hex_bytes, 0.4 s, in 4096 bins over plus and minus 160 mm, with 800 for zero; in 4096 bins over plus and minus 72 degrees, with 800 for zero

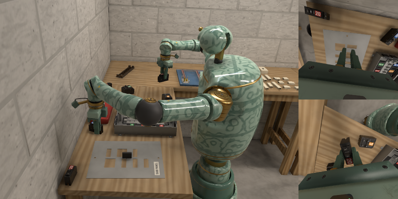R 124 653 1562, -1 100 -1, 59 0 -81, 23. L -201 648 914, -1 100 -1, 7 1 100, 15. Base. Camera 1661, 2 47 88, 100 -4 0

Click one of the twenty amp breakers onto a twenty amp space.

4FCAB07D9808802BACFFF800800800800800800DD7800800800
